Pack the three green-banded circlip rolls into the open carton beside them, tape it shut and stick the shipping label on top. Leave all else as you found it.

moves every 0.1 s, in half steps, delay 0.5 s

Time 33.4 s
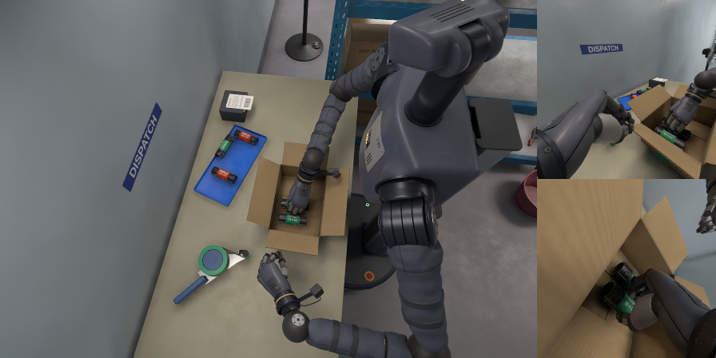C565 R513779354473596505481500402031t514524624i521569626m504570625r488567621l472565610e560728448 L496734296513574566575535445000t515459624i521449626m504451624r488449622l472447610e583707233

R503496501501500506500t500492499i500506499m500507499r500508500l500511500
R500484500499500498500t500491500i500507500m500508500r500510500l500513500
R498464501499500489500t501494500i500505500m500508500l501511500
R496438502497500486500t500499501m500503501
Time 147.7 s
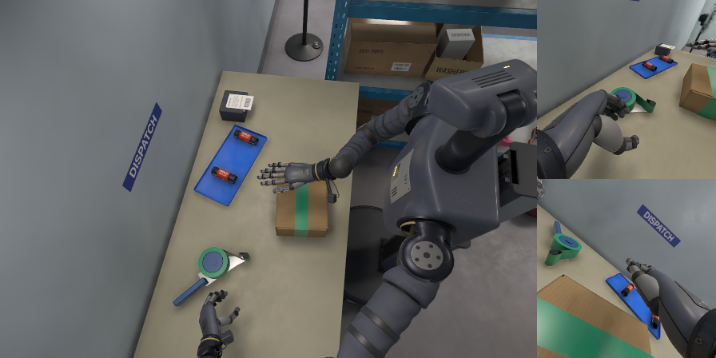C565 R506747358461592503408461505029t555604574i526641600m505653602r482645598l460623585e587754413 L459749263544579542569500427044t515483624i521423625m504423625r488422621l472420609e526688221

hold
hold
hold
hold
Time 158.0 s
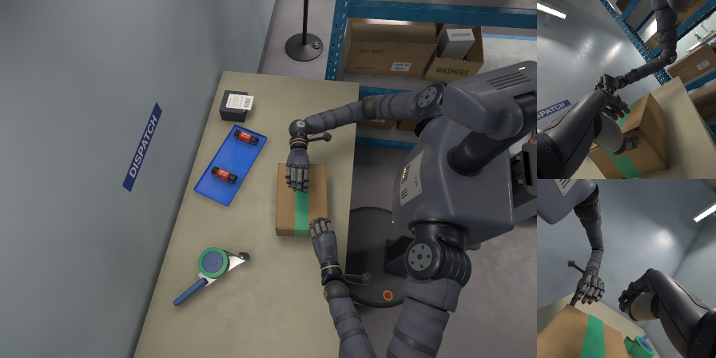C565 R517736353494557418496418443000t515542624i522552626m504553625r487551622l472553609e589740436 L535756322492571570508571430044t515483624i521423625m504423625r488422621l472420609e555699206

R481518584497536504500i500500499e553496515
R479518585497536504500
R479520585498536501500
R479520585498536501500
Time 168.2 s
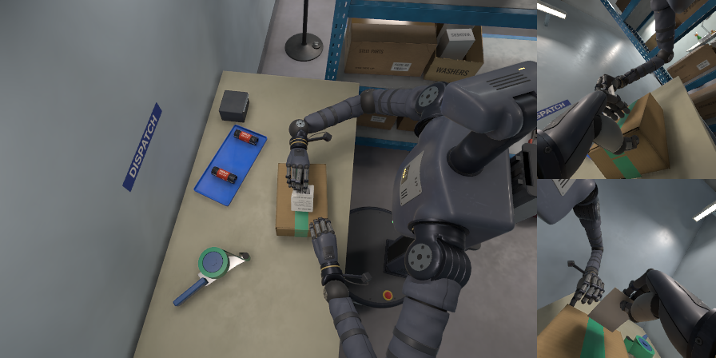C565 R518736352495557418496418443000t515545622i521554625m502552624r488545619l473551610e587736440 L535756322492571570508571430044t515483624i521423625m504423625r488422621l472420609e555699206

R500528518511498499500 L500526500
R501540524515500499500 L500530500
R501546529520500499500 L501528502
R501542529526500498500 L501520502
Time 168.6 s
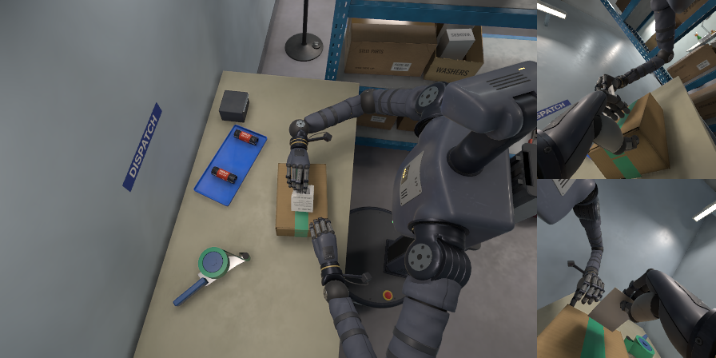C565 R518736352495557418496418443000t515545622i521554625m502552625r488545619l473551610e587736440 L535756322492571570508571430044t515483624i521423625m504423625r488422621l472420609e555699206

R501536524529500499500 L500510500
R501532520529500499500t503525487m503488493
R501528515529500499500 L500504500498500501500
R499522512522500500500e491476518
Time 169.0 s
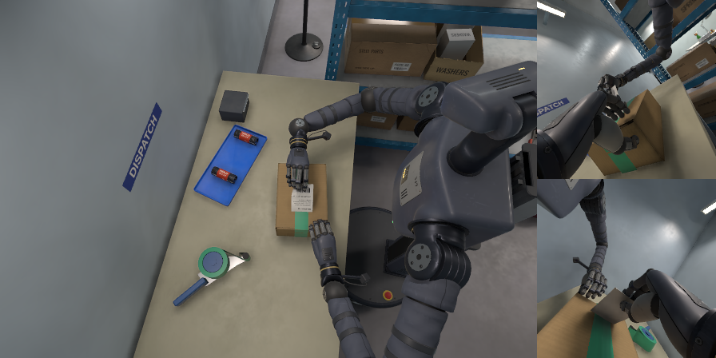C565 R518743357496564423496423436000t515544622i522553625m502552625r488545619l473551610e588735442 L535762322492571570508571430044t515483624i521423625m504423625r488422621l472420609e554702207

R500514509515500499500 Lm500502500
R499506507 Li501502501m500503500
R500504504504500500500 Lm501504499
Lm501505499
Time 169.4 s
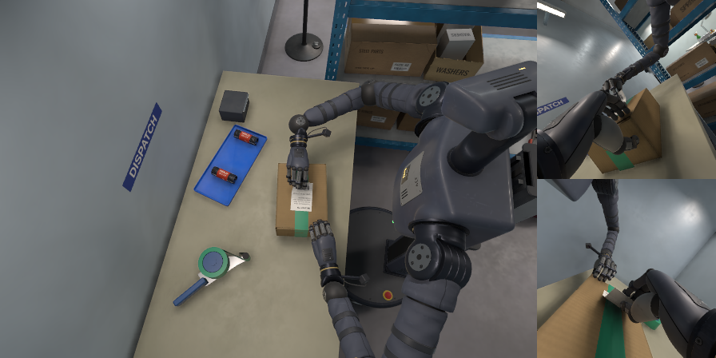C565 R518751362497579439495439421000t515544622i522553625m501552625r488545619l473551610e588731446 L535763322492570571508571430046t515483624i521423625m504422625r488422621l472420609e554703208

Ri497478488m504487492 Li500503500
Li500504499m500506499
hold
Rt502519492i498483492m503489494 Lm500506499
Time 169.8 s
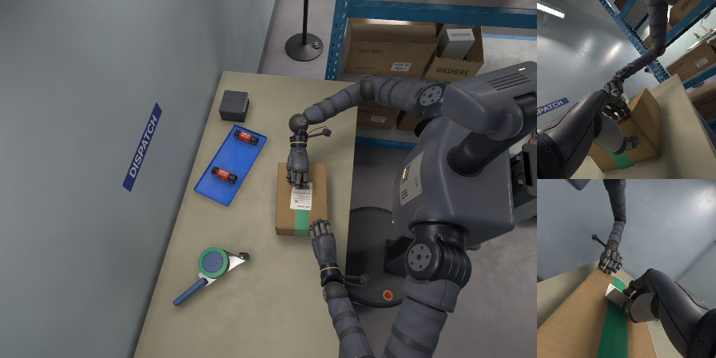C565 R518754364497584446495446416000t515544622i522553625m501552625r488545619l473551610e586727448 L535764322492570571508571430047t515483624i521421626m504420626r488422621l472420609e554703208

R499504503506500499500t500506498i499494498m501496499 Lm500506499
R498502501515502499500t500499500i502501500m499501500r500501500l500501500 Li499504499m500507499
R497502499524502499500t501497500i504502500m499502499r500502500l500503500
R498500496530500498500t500496500i501502499m499503499r500504500l500504500
R500500496535500498500t500494500i501503499m499503499r500505500l500505500 Lm500507498
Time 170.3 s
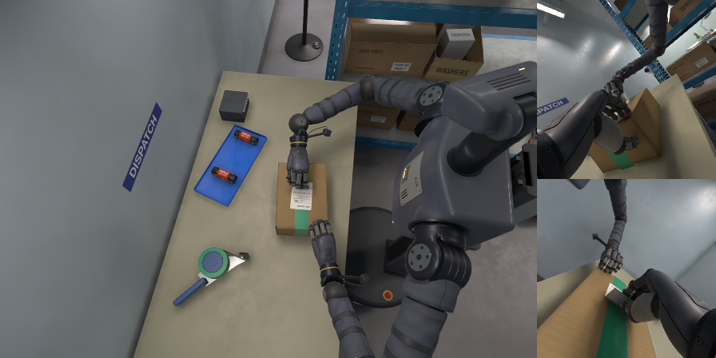C565 R518754364497585447495447415000t515544622i522553625m502552625r488545619l473551610e586727448 L535763322492570571508571430046t515483624i522422626m504421626r488422621l472420609e554703208

R499500494537500497500t500482502i500512500m499513500r499515501l500517500 Li500503500
R499500494537500497500t500473503i500518500m501515501r499520502l500520500
R499500494533500499500t500469503i499512500m501510500l500511500
R499498494527500500500t500478500i499504500m502505500r500511501l500507499
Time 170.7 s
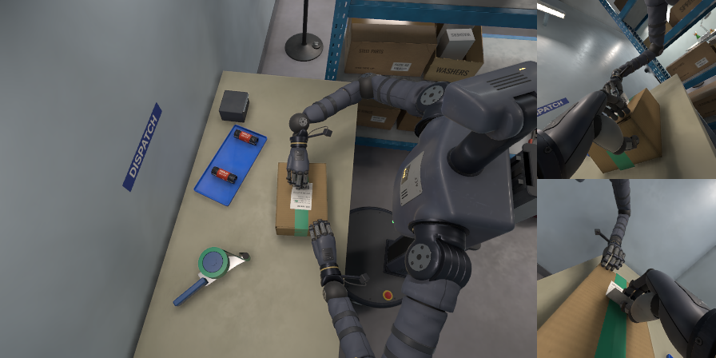C565 R518754364497590456494456410000t515544622i522556626m502555625r488547619l473552610e583724449 L535763322492570571508571430045t515483624i521423625m504422626r488422621l472420609e554703208

R500500496520500499500t500486499m502502500 Li500502500
R501506493515500499500t500494500
R503516494513500500500t500500501 Lm500507499
R505516504509500500500t500504501
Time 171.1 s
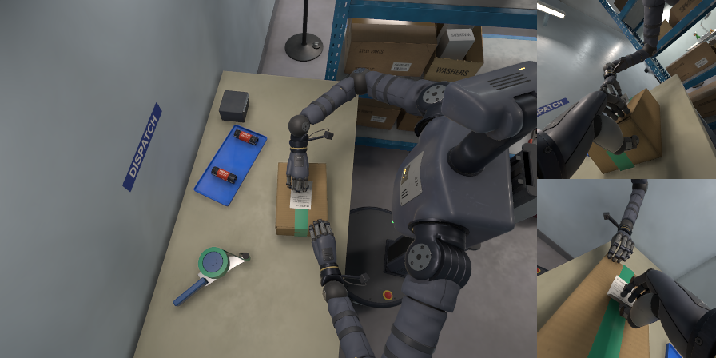C565 R518754364499598482494482402022t515530623i522568625m501567625r487561620l473568610e575718449 L535763323492570571508571430044t515483624i521424625m504423625r488422621l472420609e554703208

R505512518506500499500t500507501
R504506529t501504500i500499500m500499500r500498500l500498500
R503506537t502518497i500489498m500495499r500495500l500495500 Li501501500
R501506540t503532491i499480495m500491497r500501500l500501500
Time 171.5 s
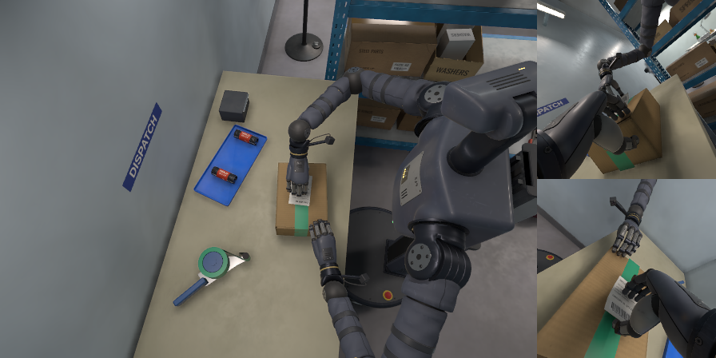C565 R518755363500600498494498400049t515508623i521572625m504572625r487572621l472574609e569715447 L535763323492570571508571430044t515483624i521424625m504423625r488422621l472420609e554703208

R501506536t503535489i499481495m500492497
R500504522t501518495i500486497m500491499r500498501l500497500
R499504512t499496503i500491499m500496501r500490500l500489500
Rt499489505i500493500m500497501r500487500l500487500 Lm501508498
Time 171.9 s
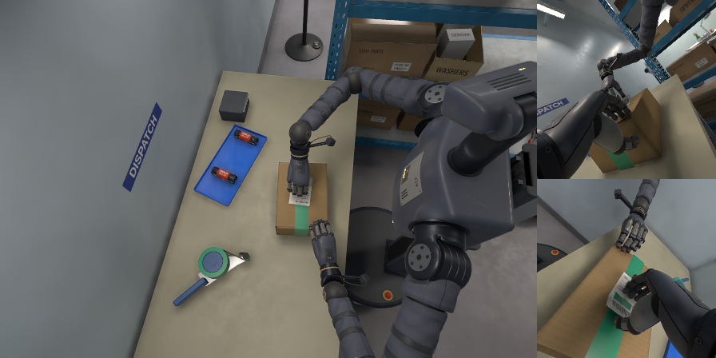C565 R519757366500600503494503400042t515516624i521574625m504572625r487572621l472574609e570714447 L535763322492570571508571430044t515483624i521424625m504423626r488422621l472420609e554703208

Rt498488504i500496500m500499501 Li499502500
Rt499493502i500499500m500500501r500497500l500498500e499492503
R499498503t500502499i500501500m500501500r500503500l500503500
R500490500t500506498i500502500r500506500l500506500
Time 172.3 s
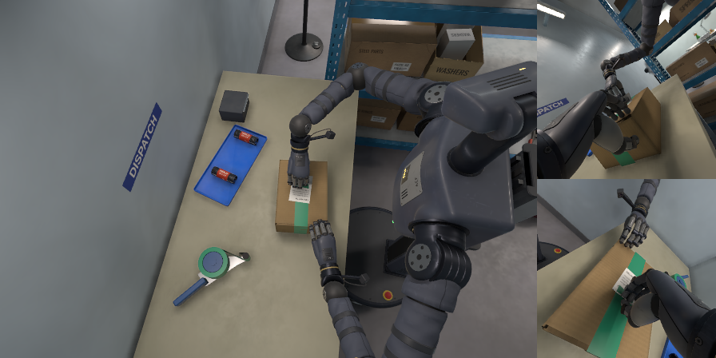C565 R520757372500600503494503400002t517546617i520563623m504563622r487571622l472573609e573713451 L535763322492570571508571430045t515483624i522423626m504423626r488422621l472420609e554703208

R500488500t500504498i500503500m500503499r500507500l500506500 Lm500508498
R500490500t500500499i500504500m500504500r500506500l500506500
R499494498t500496500i500505500m500505500r500506500l500505500 Li500502499
R499496498t499480503i500515500m500513501r500512500l500514500
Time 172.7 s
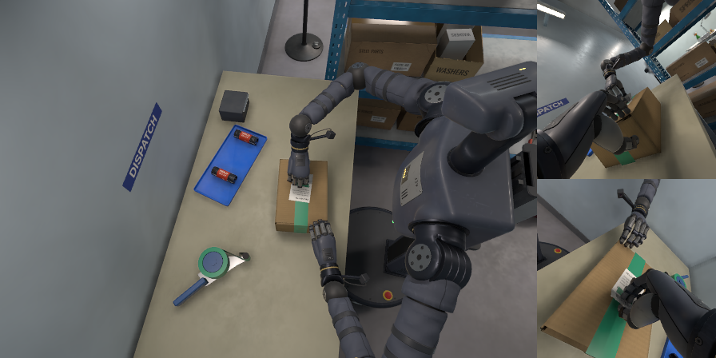C565 R520757372500600503494503400011t517535622i521561624m504561624r487559622l472561609e573712451 L535763322492570571508571430045t515483624i521423626m504423626r488422621l472420609e554703208

Rt498468504i500523500m500517501r500513500l501515500
Rt498464503i500523500m500515501r500513500
Ri500510500m500511501 Li500501500
R501498502t499496500i500499501m500504501l500503500
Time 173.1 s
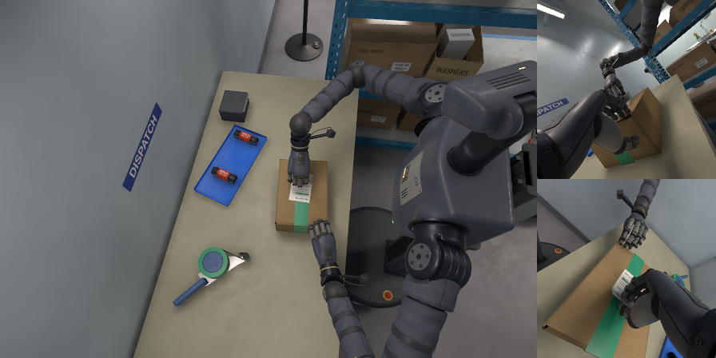C565 R520755372500600503494503400009t517540620i521564624m504564623r487567622l472568609e573711451 L535763323492570571507571430044t515483624i521424626m504423625r488422621l472420609e554703208

R500498500t500506500i500495501
Rt500507501
hold
Rt500502500
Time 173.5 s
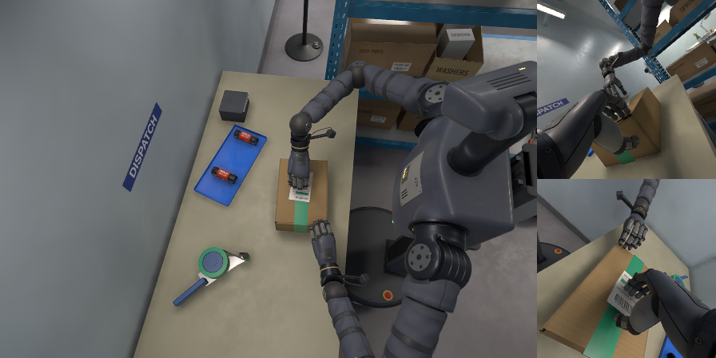C565 R520755372500600503494503400057t516511624i521587625m504581625r487581622l473584609e572711451 L535763322492570571507571430044t515483624i521424625m504423625r488422621l472420609e554703208

L499502498i500500501m500507499
R499502498502502499500 L497486499
L492470502
R500502500504504500500 L472470512500502500500m499500500
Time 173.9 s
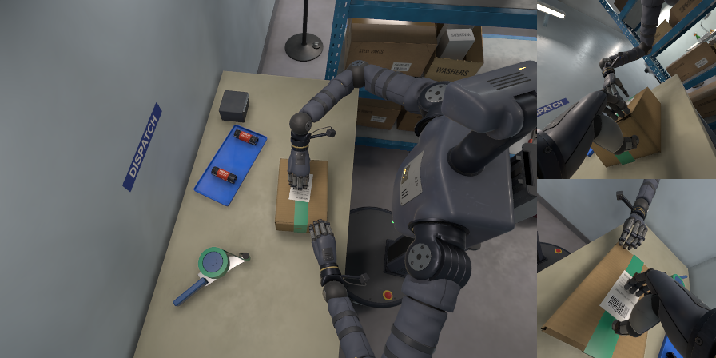C565 R520754372500600503494503400062t515508624i521585625m504585626r487585622l473587609e572711451 L535763322492570571507571430044t515483624i521424625m504423625r488422621l472420609e554703208

R499504503507508501500 L455482521500504500500m500495501
R499504503507508501500 L447498523500504500500m500494501
R498504501508508498500 L450512521500504500500
R498504501508508498500 L471522513e473514521
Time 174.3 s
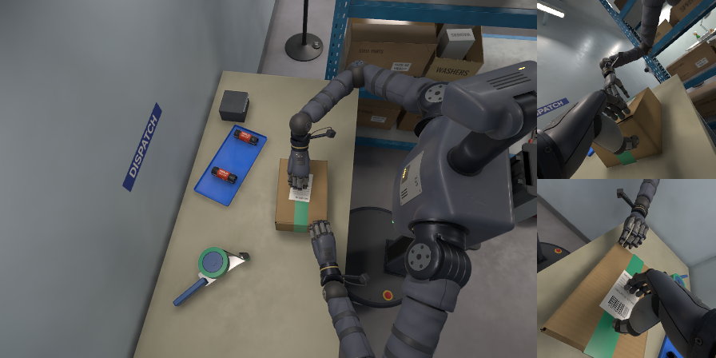C565 R520755372501600504493504400060t515510624i521585625m504585626r487585622l473587609e572711451 L535761322492571570508571430041t515483624i521424626m504429624r488422621l472420609e554702207

R498504501506508499500 L491526505m500499500
R502502499504506500500 L500524500
R502502504504504500500 L500516500
R503504519m500499500 L500510500i500500499
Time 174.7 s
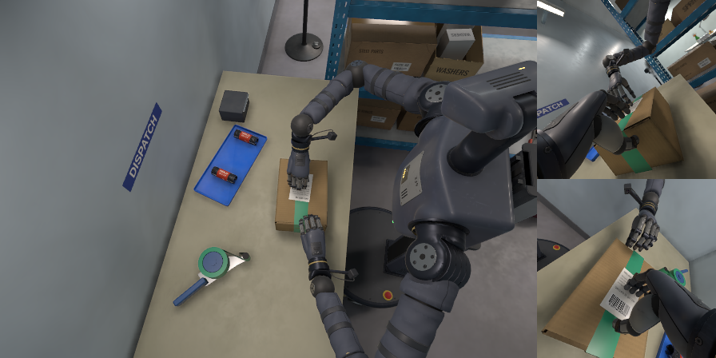C565 R519755373501600509488509401060t515510624i521585625m504585626r487585622l473587609e572711451 L525759327494571570506571430043t515483624i521424626m504425625r488422621l472420609e549702210

R505504536
R507504544m501499500
R510504545i500499500 Lm500503501
R518504535501500502500 Li500502500
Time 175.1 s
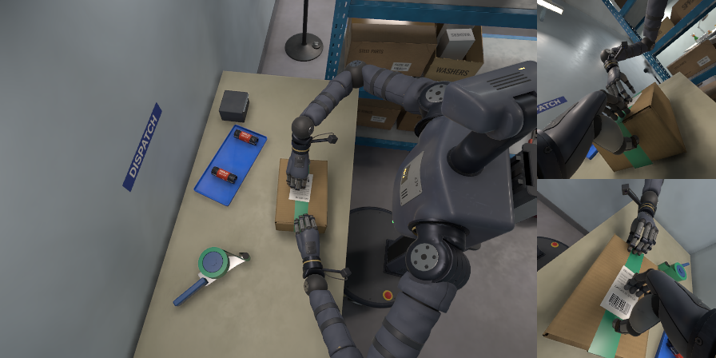C565 R519756373502599513483513402060t515510624i521585625m504585626r487585622l473587609e571710450 L523763328494570571505571430045t515483624i521423626m504423625r488422621l472420609e545705213

R526504520502500504500i501498500
R524504499502500504500i501498500 Li500503500m500504500
R515504481i501498500
R503504458501500502500m499500500 Li500503500m500504500
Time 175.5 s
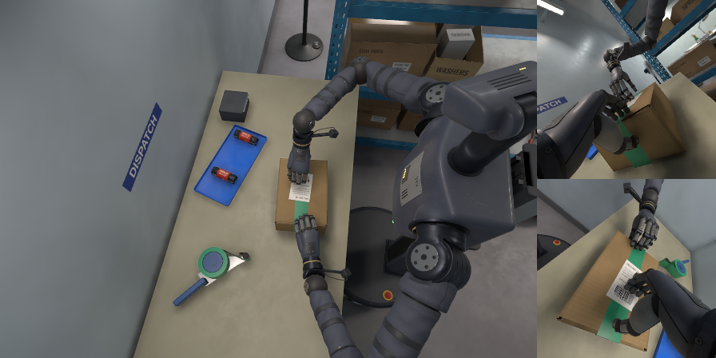C565 R521756380502599513482514403060t515510624i521586625m504584625r487585622l473587609e574709453 L523764328494570571505572430046t515483624i521422625m504421625r488422621l472420609e545706213

R494504440 Lm500504500
R487502432i500503500 Li500503500m500504500
R486502433m500501500 Lm500505500
R487502439i500504500
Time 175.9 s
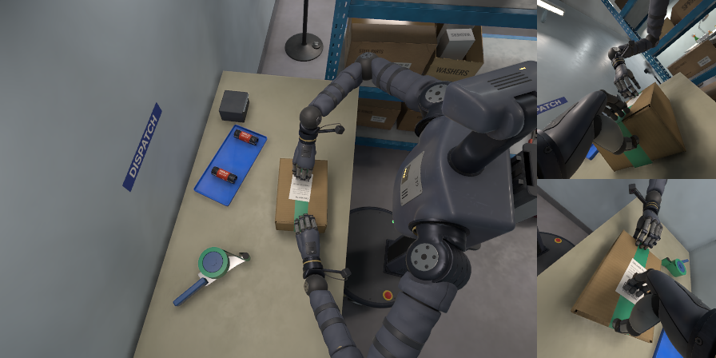C565 R525756382500599514482513403059t515510624i521583625m505584625r487585622l473587609e580708457 L523763328494570571505572430046t515483624i521422625m504422626r488422621l472420609e545706213

R491502448i500504500
R494502471i500504500m500501500 Lm500505499
R497502490i500504500
Lm500506499
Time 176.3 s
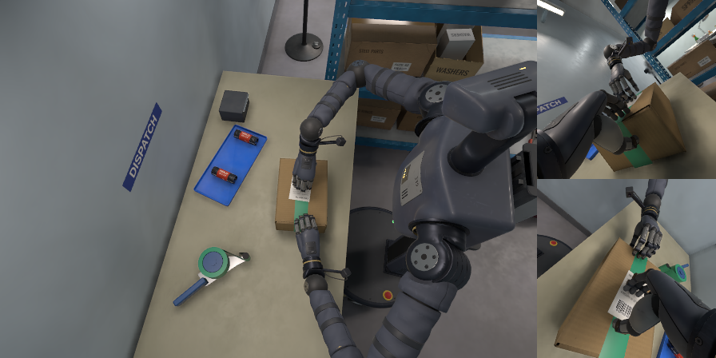C565 R524756369499599514482513403058t515510624i521581625m504584625r487585622l473587609e573711451 L523763328494570571505572430045t515483624i521423626m504422626r488422621l472420609e545706213

Ri500504501 Li500503499
R496502502
R480504506500500496500
R463504508501500493500 Lm501506499
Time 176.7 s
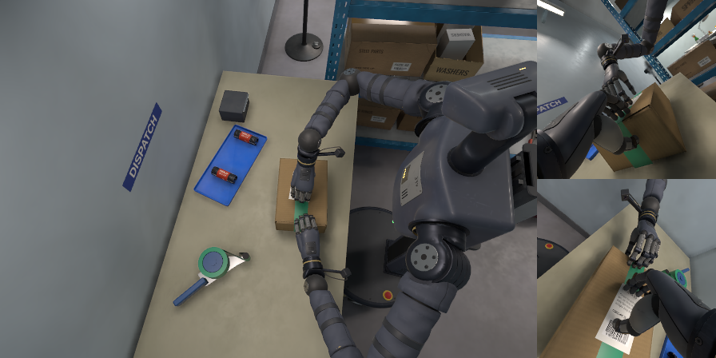C565 R522756361499599514482514403059t515510624i521583625m504584625r487585622l473587609e566713444 L523763328494570571505572431045t515483624i521423626m504422626r488422621l472420609e545706213

R454506511500500491500e477488487 Li500503500
R456506514498500492500i499501500
R473506525500500496500
R493504539 Lm500507499
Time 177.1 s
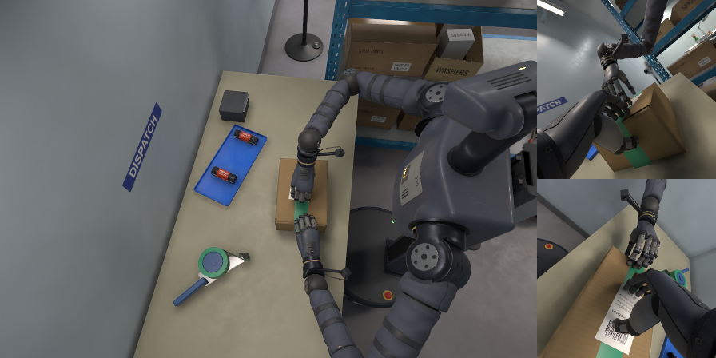C565 R522756361500599514482513403060t515510624i522584626m504585625r487585622l473587609e566713444 L523763328494570571505572430045t515483624i521423625m504422625r488422621l472420609e545706213

R504504555i499498499
R510506562i499496499m500499500
R511506564
R511504564i500498500
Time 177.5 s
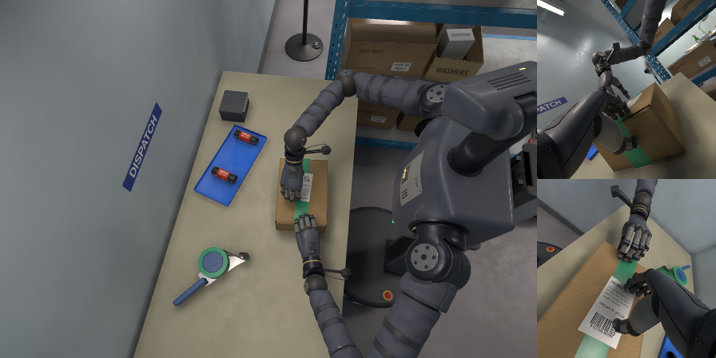C565 R513756363505599512483513402061t515510624i522587626m504585625r487585622l473587609e562712442 L523763328494570571505572430045t515483624i521423625m504422625r488422621l472420609e545706213

R511504560 Li499503500m500507499
R512504550
R523504526503500501500 Lm500508499
R535504507503500505500m500499501 Li500502500
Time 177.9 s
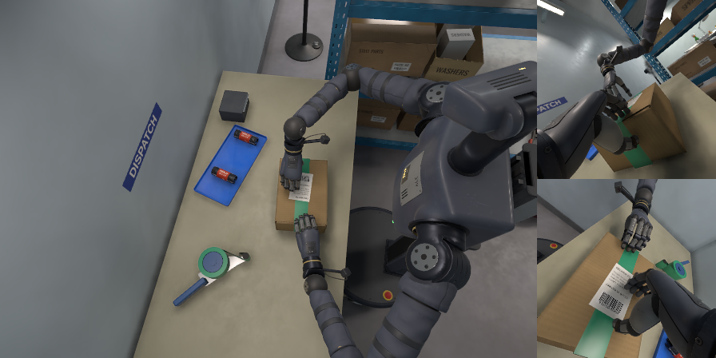C565 R514756374505599512483513402060t515510624i520585625m504585625r487585622l473587609e567710447 L523763328494570571505572430044t515483624i521424625m504422625r488422621l472420609e545706213

R543504496502500508500
R542504494503500505500m501500501
R528504497502500504500 L499508498m501508499
Ri501501500
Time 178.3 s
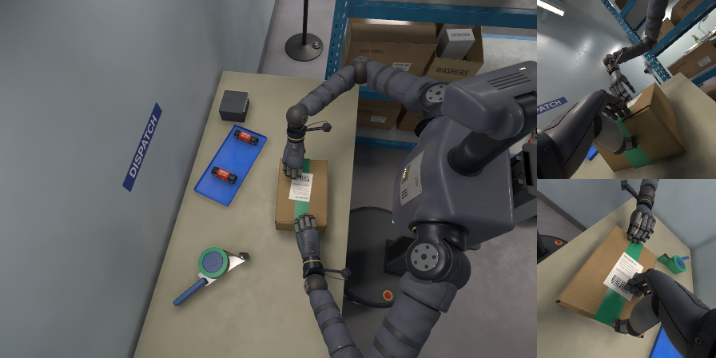C565 R517756385505599513483513402059t515510624i521584625m504585625r487585622l473587609e574709453 L523763328494570571505572430044t515483624i520424625m504423625r488422621l472420609e545706213

Ri501501501m500501500
hold
R501502502t500497500i501505501m500505500r500503500l500503500 L499506498t500504500i500498500m500504499r500497500l501497500
R501488502t500488500i502515500m500512500r500512500l500507498 L501490497t500512500i501488500m500494499r500488500l501491501
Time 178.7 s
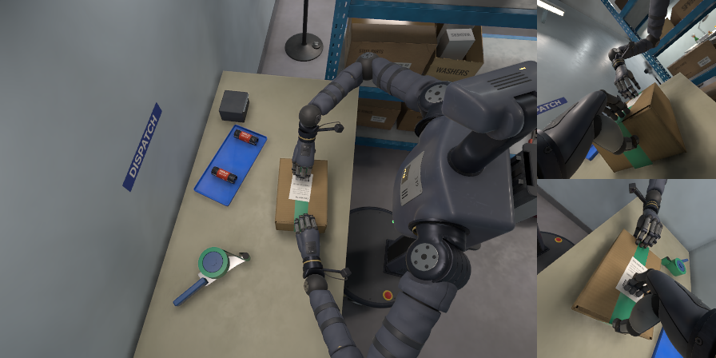C565 R525756384500599514482513403059t515510624i520584625m504583626r487585622l473587609e581709457 L523763328494570571505572430044t515483624i521424626m504423625r488422621l472420609e545706213

R500468500t500485501i502521499m500515500r500514500l500510497 L501468497t500515500i501482500m500490500r500486500l501489500
R496444502497498499500i500513499r500511500l500509496 L499440494i500487500m500486500
R494428505493496499500i499502499 L499422485i500495500m500490500l500495498
R487420509484492499500i499496500e496470509 L499416476
R481424512479490499500 L499422471i500501500
